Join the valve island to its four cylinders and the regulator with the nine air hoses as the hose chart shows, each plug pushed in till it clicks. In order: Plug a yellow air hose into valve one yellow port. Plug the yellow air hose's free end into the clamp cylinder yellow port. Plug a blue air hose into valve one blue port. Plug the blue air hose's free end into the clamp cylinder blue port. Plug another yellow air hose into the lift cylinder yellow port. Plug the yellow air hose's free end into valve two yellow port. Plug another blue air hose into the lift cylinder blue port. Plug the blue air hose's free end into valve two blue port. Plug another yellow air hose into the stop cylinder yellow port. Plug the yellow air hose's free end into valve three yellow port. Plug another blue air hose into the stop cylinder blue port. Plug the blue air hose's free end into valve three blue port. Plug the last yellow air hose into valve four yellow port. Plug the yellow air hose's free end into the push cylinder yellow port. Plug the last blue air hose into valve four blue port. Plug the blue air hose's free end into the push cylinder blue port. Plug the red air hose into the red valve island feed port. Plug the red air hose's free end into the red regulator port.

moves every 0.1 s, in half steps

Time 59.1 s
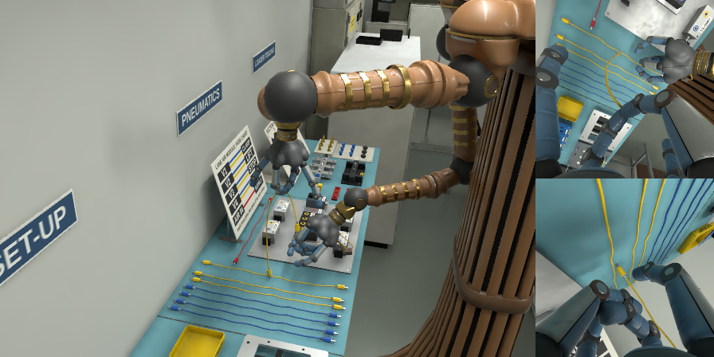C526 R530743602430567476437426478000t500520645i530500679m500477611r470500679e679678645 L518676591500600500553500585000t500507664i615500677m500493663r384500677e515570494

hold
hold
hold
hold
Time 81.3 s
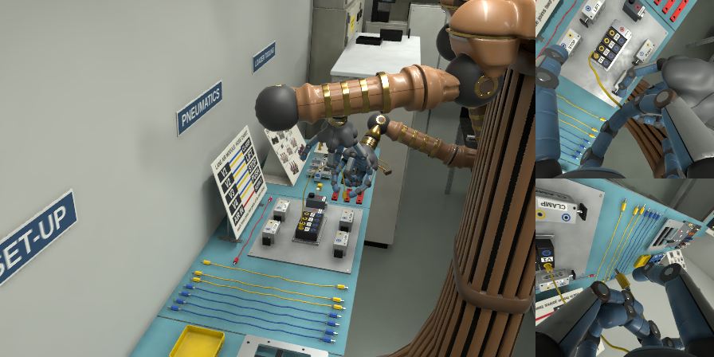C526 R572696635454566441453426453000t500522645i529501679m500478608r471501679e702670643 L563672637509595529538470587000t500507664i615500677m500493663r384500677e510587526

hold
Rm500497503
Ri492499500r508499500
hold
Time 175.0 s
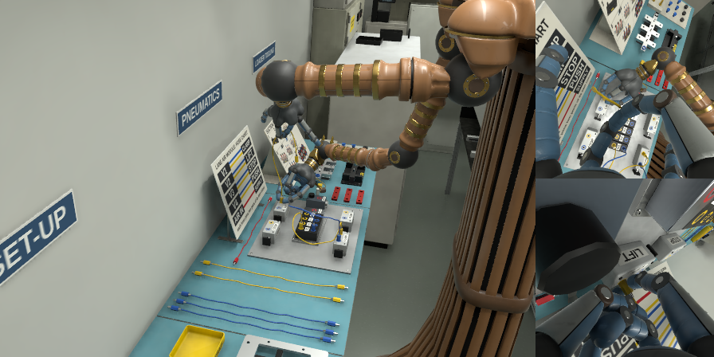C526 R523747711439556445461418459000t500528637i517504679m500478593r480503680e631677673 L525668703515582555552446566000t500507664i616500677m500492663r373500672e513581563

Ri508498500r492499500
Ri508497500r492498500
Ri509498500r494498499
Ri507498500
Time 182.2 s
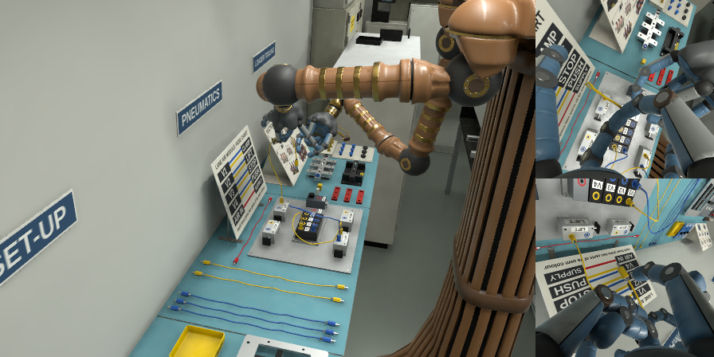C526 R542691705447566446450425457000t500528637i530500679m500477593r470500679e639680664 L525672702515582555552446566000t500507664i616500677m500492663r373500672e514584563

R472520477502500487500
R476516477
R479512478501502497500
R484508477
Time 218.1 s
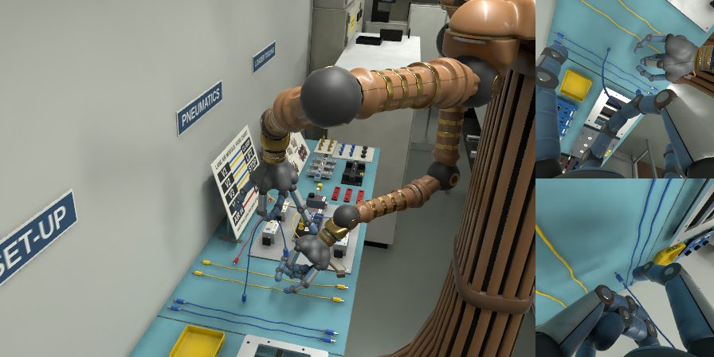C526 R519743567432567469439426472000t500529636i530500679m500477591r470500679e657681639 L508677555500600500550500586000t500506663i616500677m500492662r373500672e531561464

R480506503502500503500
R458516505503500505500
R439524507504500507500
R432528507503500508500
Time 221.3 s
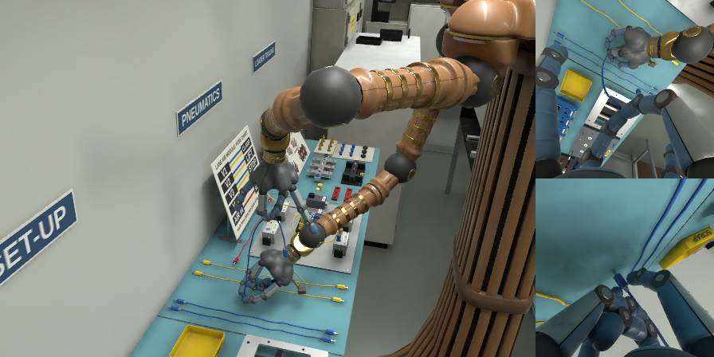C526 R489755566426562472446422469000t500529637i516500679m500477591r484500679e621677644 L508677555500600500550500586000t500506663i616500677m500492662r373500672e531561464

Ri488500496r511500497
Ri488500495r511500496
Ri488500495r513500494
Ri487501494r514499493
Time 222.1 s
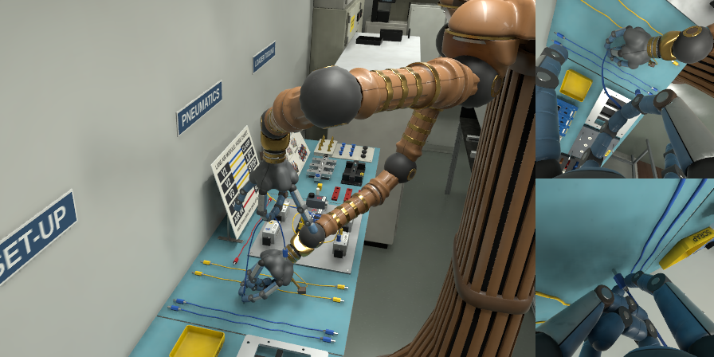C526 R489755566426562472446422469000t500529637i513500679m500477591r485500680e621677644 L508677555500600500550500586000t500506663i616500677m500492662r373500672e531561464

R504500502
hold
hold
hold
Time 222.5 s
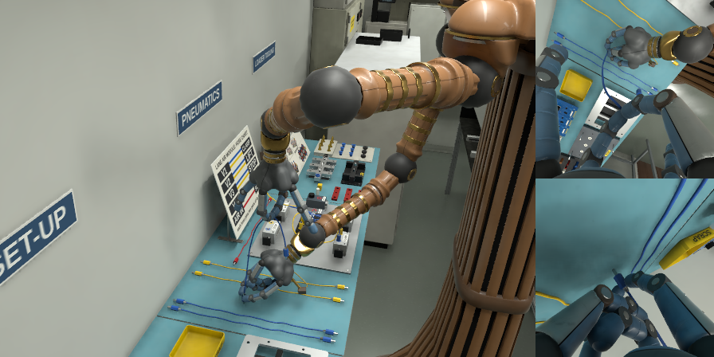C526 R489755567426562472446422469000t500529636i513501679m500477591r485501680e622677644 L508677555500600500550500586000t500506663i616500677m500492662r373500672e531561464

hold
hold
hold
hold
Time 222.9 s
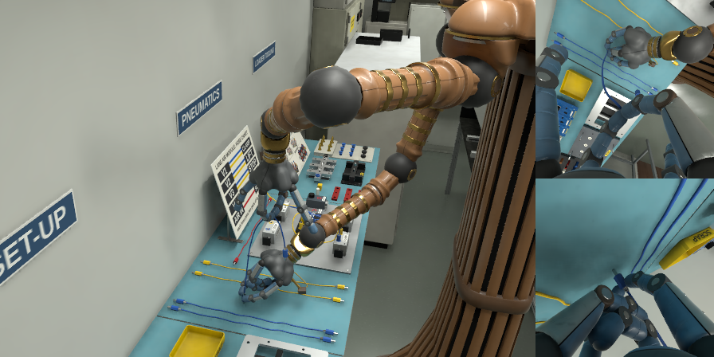C526 R489755567426562472446422469000t500529637i513501679m500477591r485501680e622677644 L508677555500600500550500587000t500506663i616500677m500492662r373500672e531561464

Ri492499496r507499497
Ri483499489r518499489
Rr518499489
Ri484500490
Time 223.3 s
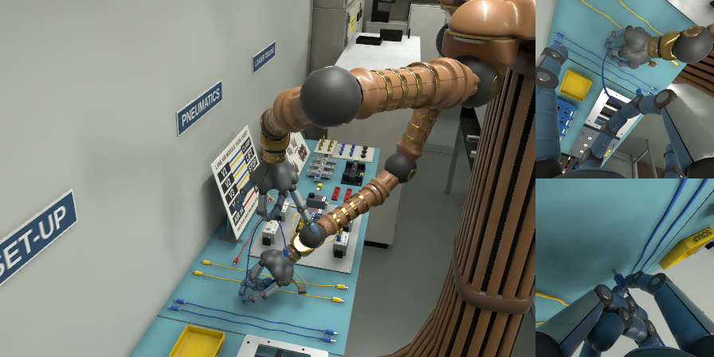C526 R489755567426562472446422469000t500529637i512500679m500477591r485501680e622677644 L508677555500600500550500586000t500506663i616500677m500492662r373500672e531561464

hold
hold
hold
hold
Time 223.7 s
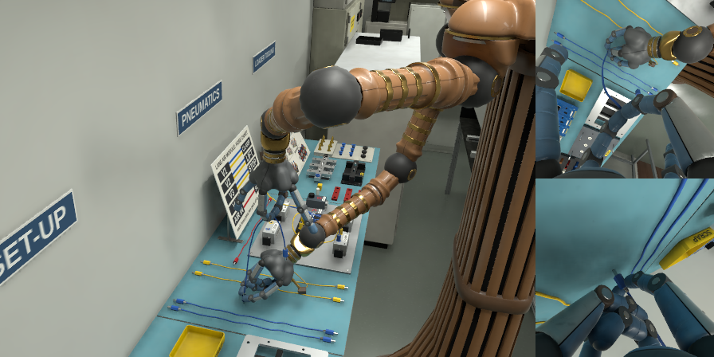C526 R489755567426562472446422469000t500529637i512501679m500477591r485501680e622677644 L508677555500600500550500586000t500506663i616500677m500492662r373500672e531561464

hold
hold
hold
R504472502 L504482502
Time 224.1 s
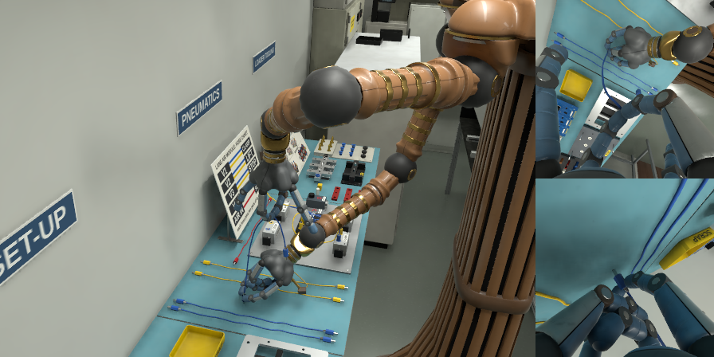C526 R489755567426562472446422469000t500529637i512500679m500477591r485501680e622677644 L508677555500600500550500587000t500506663i616500677m500492662r373500672e531561464

R503446505 L505462504502502499500
R505426511 L507440512508500497500
R508418521 L508426521514500496500
R509406530 L510412527520500495500
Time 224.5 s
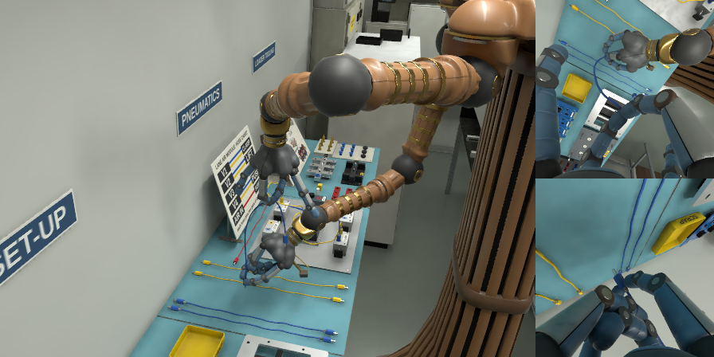C526 R490738570427562472446422469000t500529636i512500679m500477591r485501680e628679645 L509663558502600507551493586000t500506663i616500677m500492662r373500672e534555461

R510400536 L511406533524500492500
R512398538 L510402536524500492500
R510398539 L509400537526500493500
R508396540 L510400539526500493500
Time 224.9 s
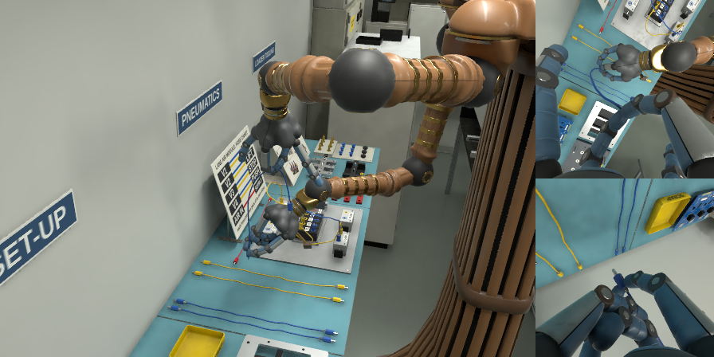C526 R492716578426562472446422469000t500529637i512500679m500477591r485501680e637681645 L511642566506597525550475583000t500506663i616500677m500492662r373500672e541550454

R512398542 L511402540526500493500
R513404551 L512408549525500491500
R516412563500498500500 L513416563525500491500
R518428578500494500500 L513430581524500492500
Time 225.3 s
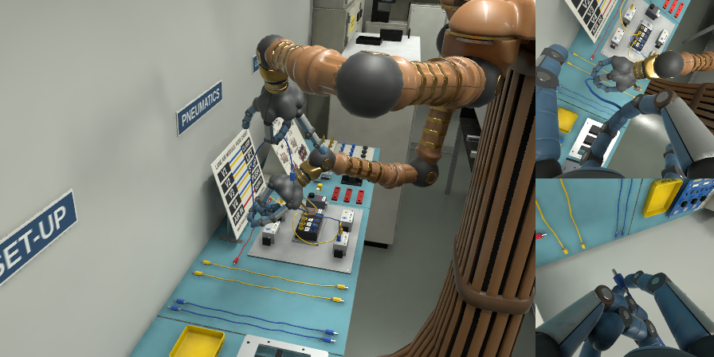C526 R496696589427562471447422468000t500529636i512500679m500477591r485501680e641681645 L513622578511590542548458577000t500506663i616500677m500492662r373500672e544551451

R522446592500492500500 L514448595520500495500
R524470603499490498500 L515470604517500497500
R524486607499490498500 L515486608514500496500
R525494609497490499500 L514494609512500497500
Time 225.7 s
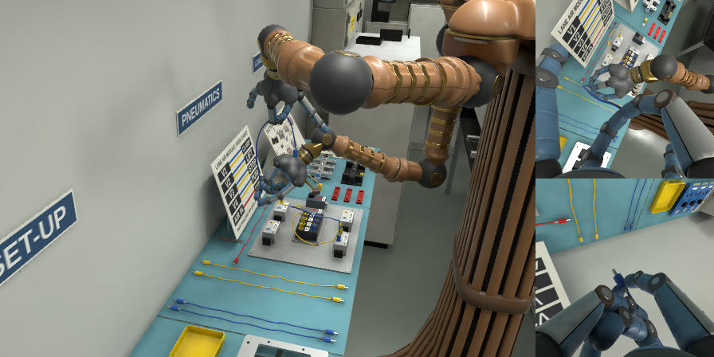C526 R501690611430562465449422464000t500529637i512500679m500477591r485501680e648682643 L516616600515584552546448572000t500506663i616500677m500492662r373500672e534553462

R527498608497490499500 L514498609511500498500
R527500608499488498500 L516498610509500499500
R527502608499488498500 L516498610509500499500
R526500611497488499500 L515500608511500498500
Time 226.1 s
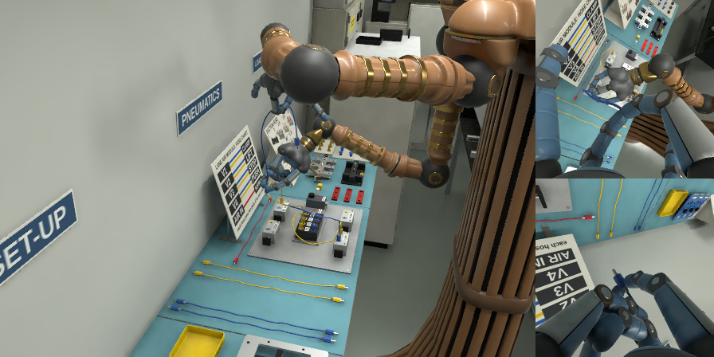C526 R506690634433561458452421461000t500529636i512500679m500477590r485501680e651682644 L519616624516581557546443568000t500506663i616500677m500493662r373500672e522555479

R526500611497488499500 L514500609511500498500
R526500611499488498500 L514500609509500499500
R526502611499490498500 L515500608509498499500
R526500611499490498500 L515500608512498500500
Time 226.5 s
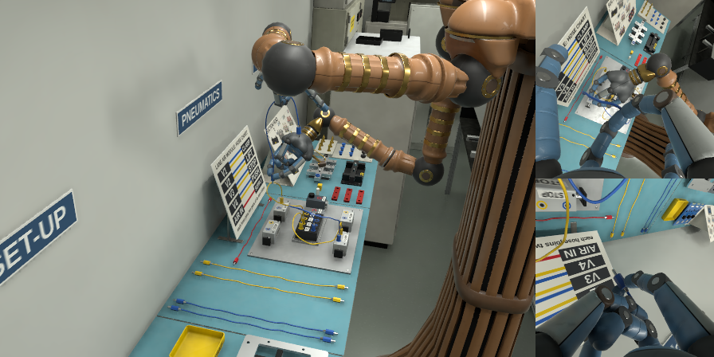C526 R512690657437561452455421458000t500529637i512500679m500477591r485501680e647682648 L522616648518577562544438565000t500506663i616500677m500493662r373500672e514557498

R527500608499488498500 L515500608512500500500
R524498607497488499500 L515500608509500499500
R524500607496488498500 L514500609509498499500
R527500608498488497500 L514498609512498500500
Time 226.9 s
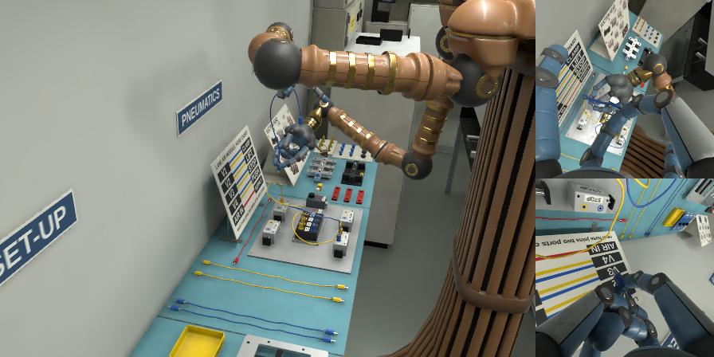C526 R518691680442560446459420456000t500529637i512500679m500477591r485501680e640681657 L524616672519572566543433560000t500506663i616500677m500493662r373500672e509560519

R526502606499488498500e463486570 L513500605509500499500
R524510603499488498500 L513510600507500500500
R523526598499490498500 L511526594
R513556563499492498500 L504560563499498503500
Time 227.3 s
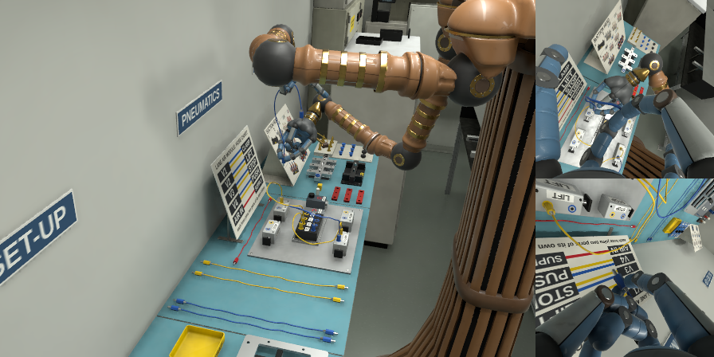C526 R523695702446560440462420454000t500529636i512500679m500477591r485501680e634678671 L527620694520570569543431558000t500506663i616500677m500493662r373500672e508564539

R500586523 L497588525490498504500
R493602497 L492602495484498505500
R492604484 L492604484484500508500
R493600481 L492598484485500507500
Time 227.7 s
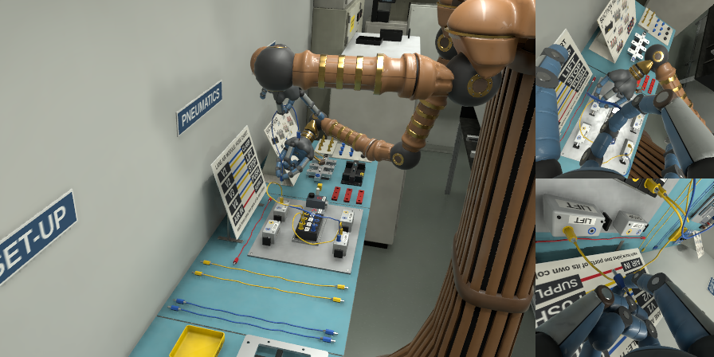C526 R521717702448559439463420454000t500529637i512500679m500477591r485501680e633677672 L525643694517578560546439565000t500506663i616500677m500493662r373500672e509570548

R493592485 L493588488484500505500
R495578489 L495576492486498504500
R496566490 L497564492489498505500
R496550490 L496550490490500504500
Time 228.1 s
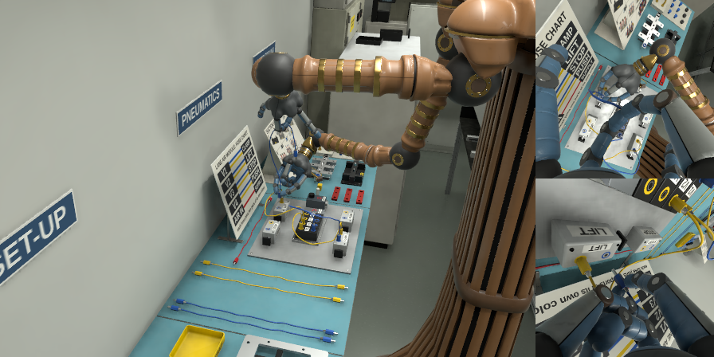C526 R520734700448559439462420454000t500529636i512500679m500477590r485501680e633677671 L523659693515584553547447571000t500506663i616500677m500492662r373500672e510574553

R497536492 L499536491492500503500
R500518493 L500518493
hold
R502498496
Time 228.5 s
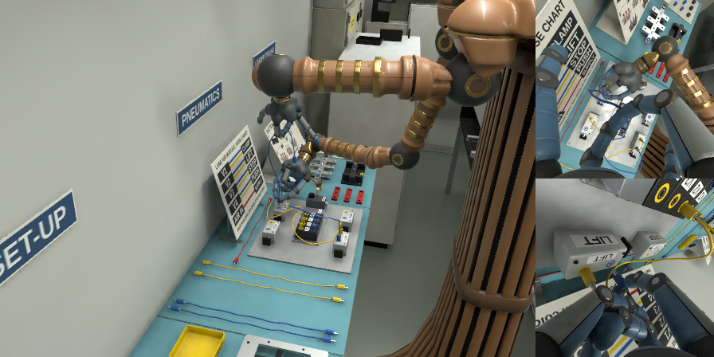C526 R519737699447560440462420454000t500529637i512500679m500477591r485501680e632677671 L523663692514585551547449572000t500506663i616500677m500492662r373500672e511576555

hold
hold
hold
R501498497 L501498494
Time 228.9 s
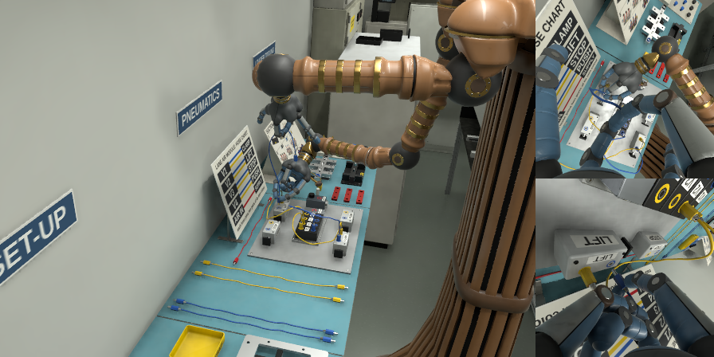C526 R519738699447560440462420453000t500529637i512500679m500477591r485501680e632677671 L523663692514585551547449572000t500506663i616500677m500492662r373500672e511576555

R500496496 L502498492
hold
hold
R502498496
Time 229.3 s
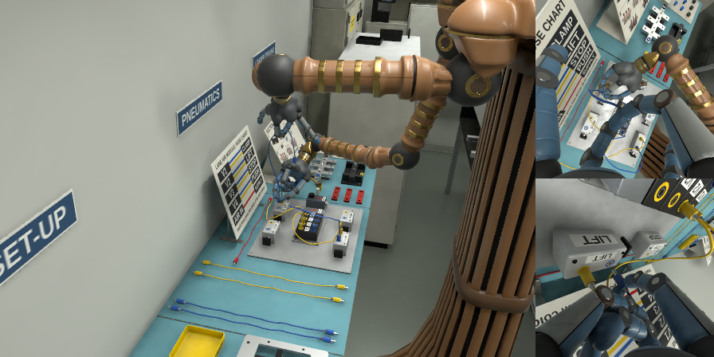C526 R519737699448560440462420453000t500529636i512500679m500477591r485501680e632677671 L523663691514585551547449572000t500506663i616500677m500492662r373500672e511576554

hold
hold
hold
hold
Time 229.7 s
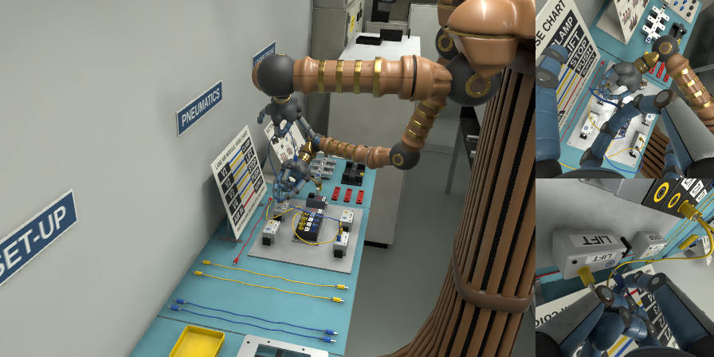C526 R519737699447560440462420453000t500529637i512500679m500477591r485501680e632677671 L523663691514585551547449572000t500506663i616500677m500492662r373500672e511576555

hold
hold
hold
hold
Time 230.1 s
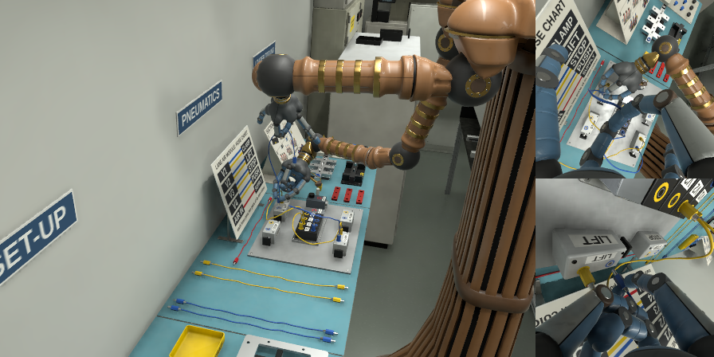C526 R519737699447560440462420453000t500529636i512500679m500477590r485501680e632677671 L523663691514585551547449572000t500506663i616500677m500492662r373500672e511576554

hold
hold
hold
hold
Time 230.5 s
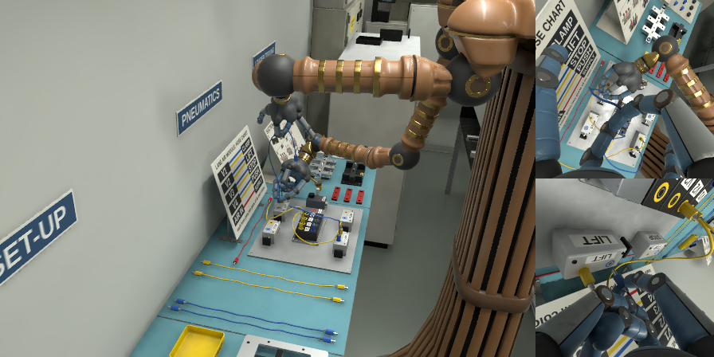C526 R519737699447560440462420453000t500529636i512500679m500477591r485501680e632677671 L523663691514585551547449572000t500506663i616500677m500492662r373500672e511576554

hold
hold
hold
hold
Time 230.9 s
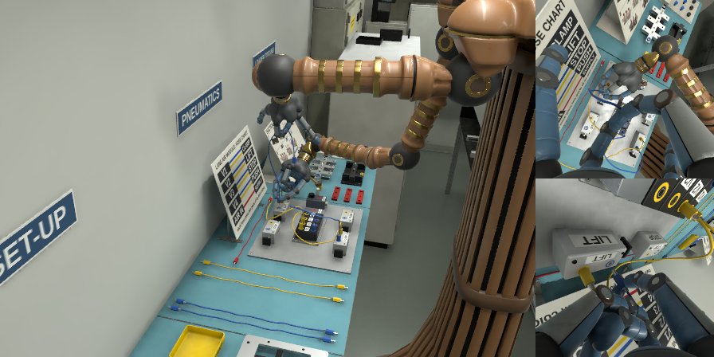C526 R519737699447560440462420453000t500529637i512500679m500477591r485501680e632677671 L523663691514585551547449572000t500506663i616500677m500492662r373500672e511576554

hold
hold
hold
hold
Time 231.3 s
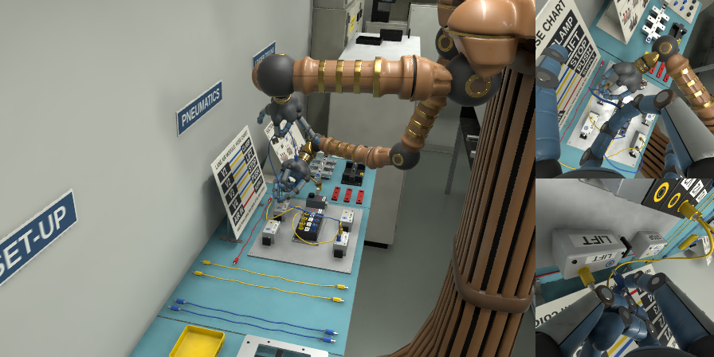C526 R519737699447560440462420453000t500529636i512500679m500477591r485501680e632677671 L523663691514585551547449572000t500506663i616500677m500492662r373500672e511576554

hold
hold
hold
hold
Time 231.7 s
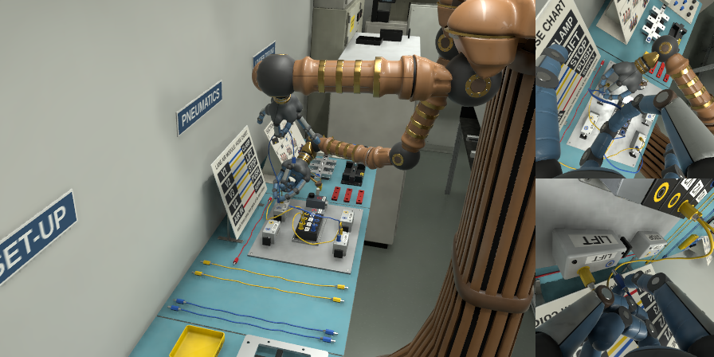C526 R519737699447560440462420453000t500529637i512500679m500477591r485501680e632677671 L523663691514585551547449572000t500506663i616500677m500492662r373500672e511576554

hold
hold
hold
hold
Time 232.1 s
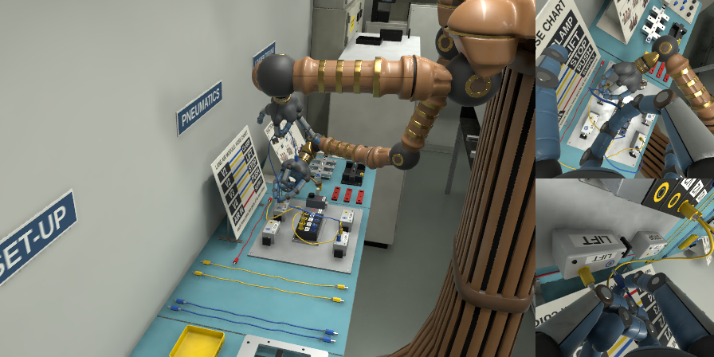C526 R519737699447560440462420453000t500529636i512500679m500476590r485501680e632677671 L523663691514585551547449572000t500506663i616500677m500492662r373500672e511576554

hold
hold
hold
hold
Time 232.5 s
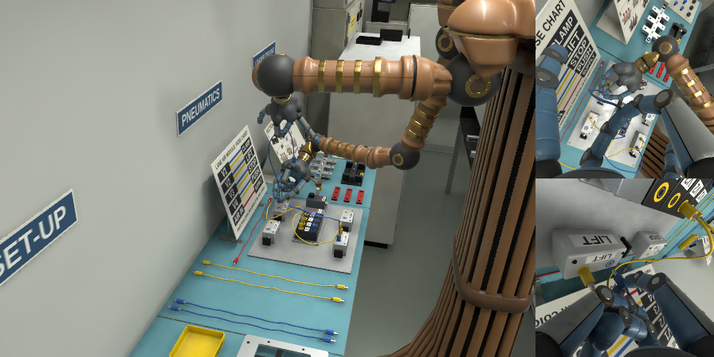C526 R519737699447560440462420453000t500529636i512500679m500477591r485501680e632677671 L523663691514585551547449572000t500506663i616500677m500492662r373500672e511576554

hold
hold
hold
hold
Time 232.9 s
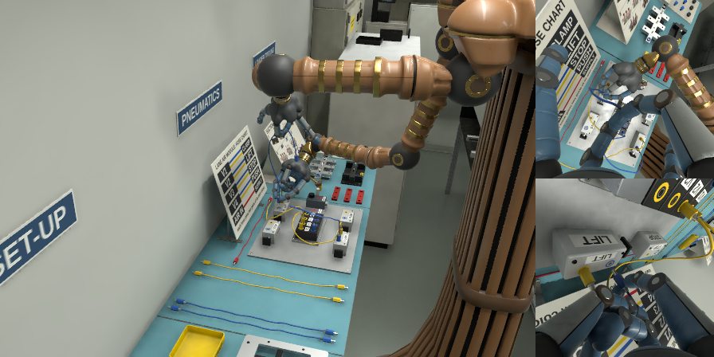C526 R519737699447560440462420453000t500529637i512500679m500477591r485501680e632677671 L523663691514585551547449572000t500506663i616500677m500492662r373500672e511576554

hold
hold
hold
hold
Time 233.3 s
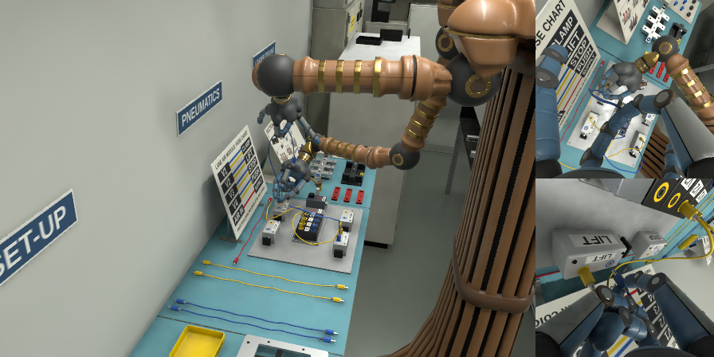C526 R519737699447560440462420453000t500529636i512500679m500477591r485501680e632677671 L523663691514585551547449572000t500506663i616500677m500492662r373500672e511576554

hold
hold
hold
hold
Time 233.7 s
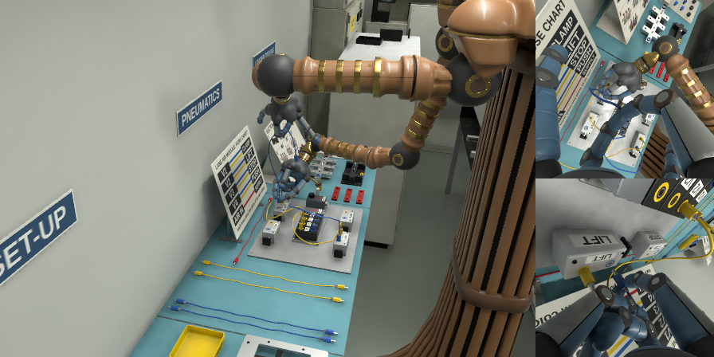C526 R519737699447560440462420453000t500529636i512500679m500477591r485501680e632677671 L523663691514585551547449572000t500506663i616500677m500492662r373500672e511576554

hold
hold
hold
hold
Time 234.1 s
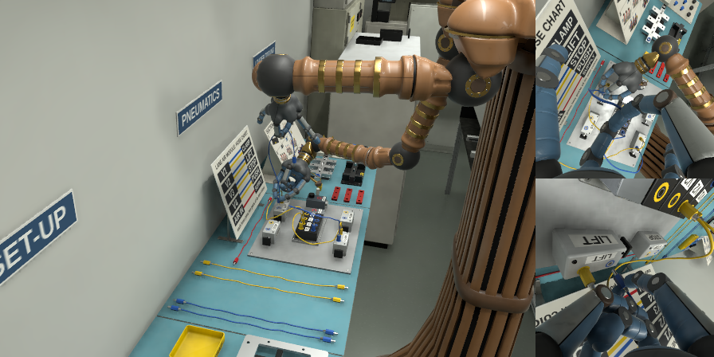C526 R519737699447560440462420453000t500529636i512500679m500476590r485501680e632677671 L523663691514585551547449572000t500506663i616500677m500492662r373500672e511576554

hold
hold
hold
hold
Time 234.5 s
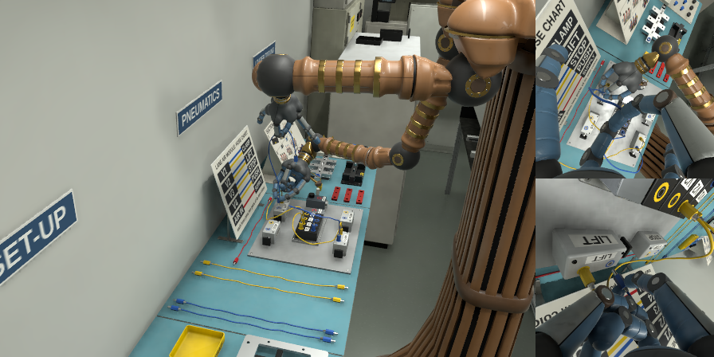C526 R519737699447560440462420453000t500529636i512500679m500477591r485501680e632677671 L523663691514585551547449572000t500506663i616500677m500492662r373500672e511576554

hold
hold
hold
hold
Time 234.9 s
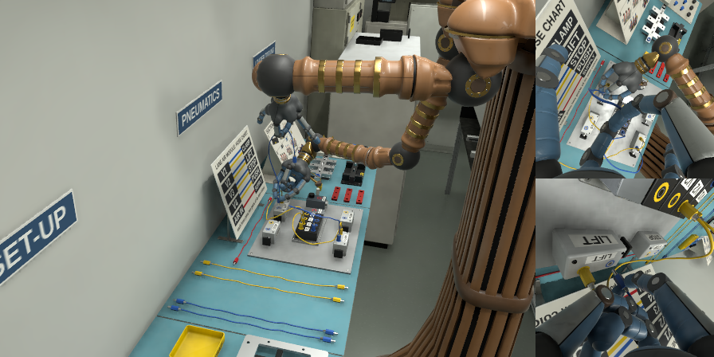C526 R519737699447560440462420453000t500529637i512500679m500476591r485501680e632677671 L523663691514585551547449572000t500506663i616500677m500492662r373500672e511576554

hold
hold
hold
hold
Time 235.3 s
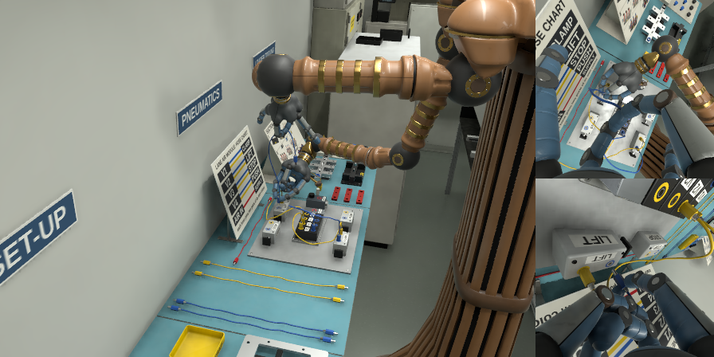C526 R519737699447560440462420453000t500529636i512500679m500477591r485501680e632677671 L523663691514585551547449572000t500506663i616500677m500492662r373500672e511576554

hold
hold
hold
hold
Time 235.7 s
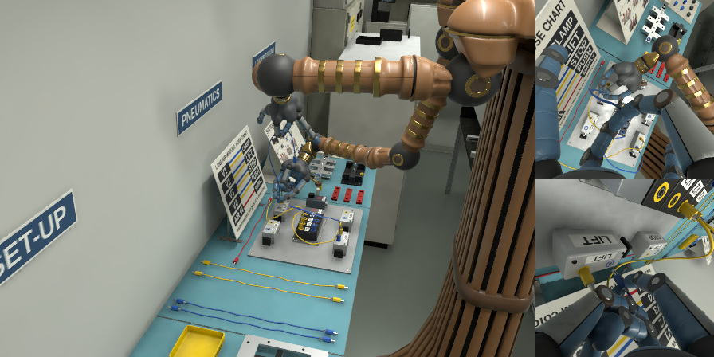C526 R519737699447560440462420453000t500529636i512500679m500477591r485501680e632677671 L523663691514585551547449572000t500506663i616500677m500492662r373500672e511576554

hold
R503502498499500506500 L502502496
R505508497498500508500 L502506496
R505508497 L503508498
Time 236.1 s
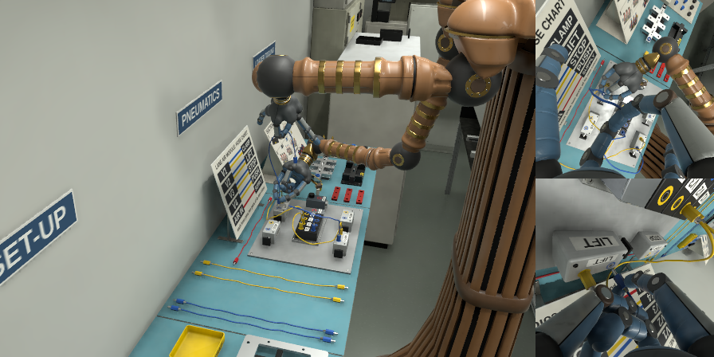C526 R519739699445558439465418454000t500529636i512500679m500476590r485501680e633678671 L523664691514585551547449572000t500506663i616500677m500492662r373500672e511576555

R503506498498500501500 L503506498
R503506498 L502506496
R503504498 L502504496
R501504497 L502504496
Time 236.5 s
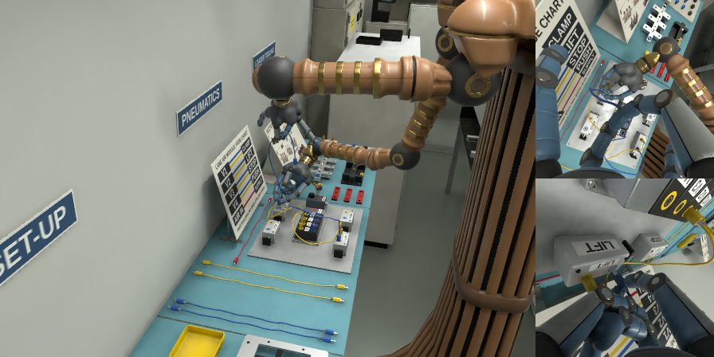C526 R520740699445557439465418455000t500529636i512500679m500477591r485501680e633677671 L523666691514585551547449572000t500506663i616500677m500492662r373500672e511577555

R501506497 L502506496
R503508498 L502508496
R503510498 L502510496
R502512499 L502510496
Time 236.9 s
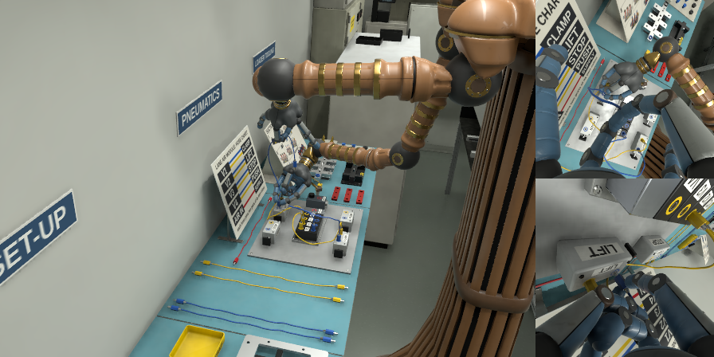C526 R520742699445557439465418455000t500529636i512502679m500476591r485502680e632677672 L523668691514585551547449572000t500506663i616500677m500492662r373500672e511578555

R502514499 L502508499
R503514498
R502516496
R502516496
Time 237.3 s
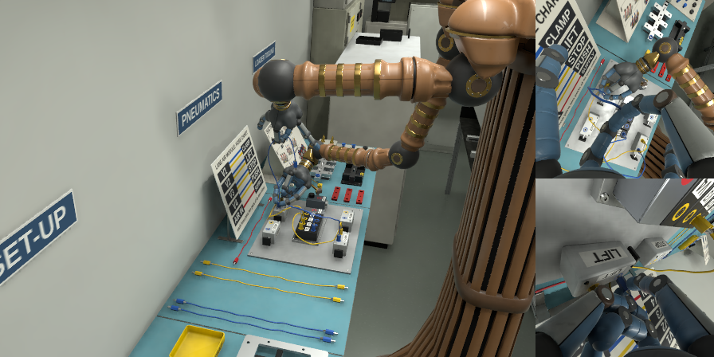C526 R520745699445557439465418455000t500529636i512505678m500477591r485506680e632677672 L523669691514585551547449572000t500506663i616500677m500492662r373500672e511579555

R502514496
hold
hold
L502498496
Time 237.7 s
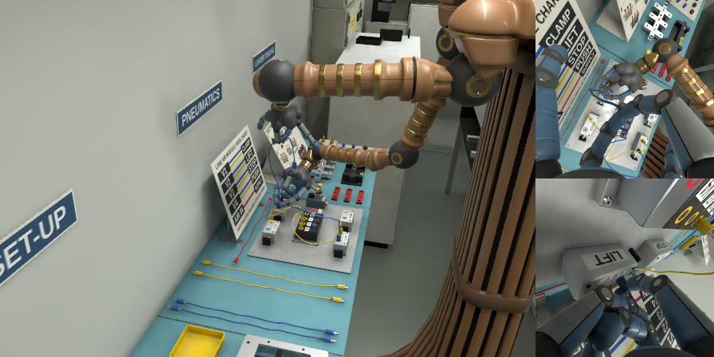C526 R520745699445557439465418455000t500529636i512506678m500477591r485506680e631677673 L523669691514585551547449572000t500506663i616500677m500492662r373500672e511579555

hold
hold
hold
hold
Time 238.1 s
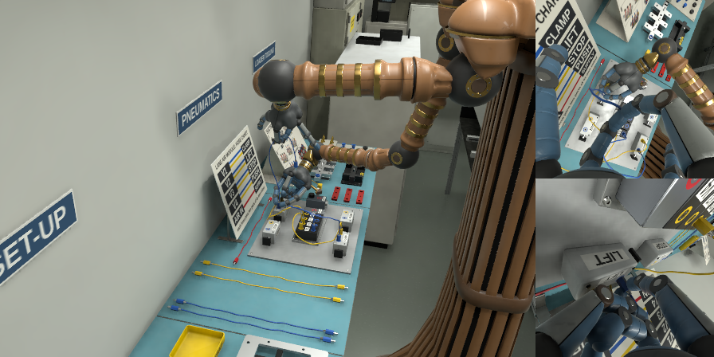C526 R520745699445557439465418455000t500529636i512506678m500477591r485506680e631677673 L523669691514585551547449572000t500506663i616500677m500492662r373500672e511579555

Ri494497496r508496495
Ri508500501r492500501
Ri508500501r492500501
Ri508499500r492500500
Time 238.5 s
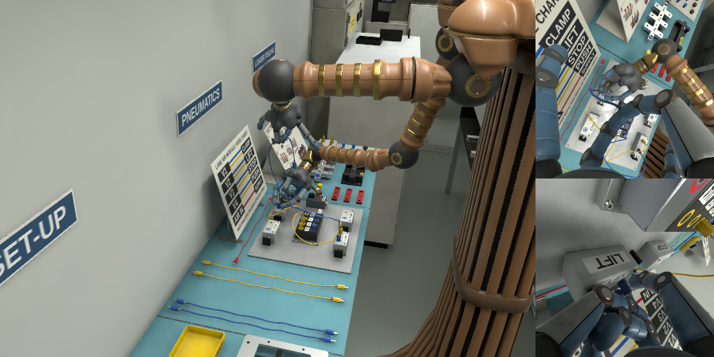C526 R520746699445557439465418455000t500529636i518506679m500477591r479507680e631677672 L523669691514585551547449572000t500506663i616500677m500492662r373500672e511579555

Ri508498500r492498500
Ri508496500r492496500
Ri509496501r494495500
hold
